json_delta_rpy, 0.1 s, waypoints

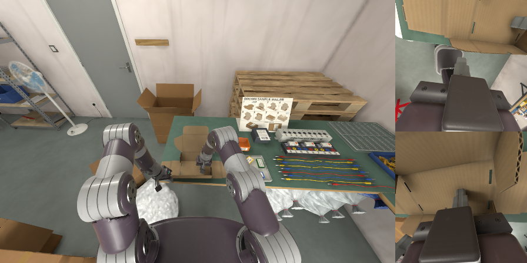R 500 -23 16, 8 15 -99, 1 -99 -15, 0. L 385 165 68, 11 -35 -93, -2 -94 35, 0. Base. Camera 20 2 840, 71 0 -70, 0 -100 0

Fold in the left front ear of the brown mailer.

{"right": {"position": {"x": 0.5, "y": -0.1, "z": -8.8}, "rotation": {"roll": 0.3, "pitch": -0.1, "yaw": 0.0}}, "left": {"position": {"x": 6.0, "y": 4.0, "z": -38.0}, "rotation": {"roll": -0.1, "pitch": 0.1, "yaw": 0.0}}, "base": {"forward": 0.7, "left": 0.8, "turn_left": 0.0}}
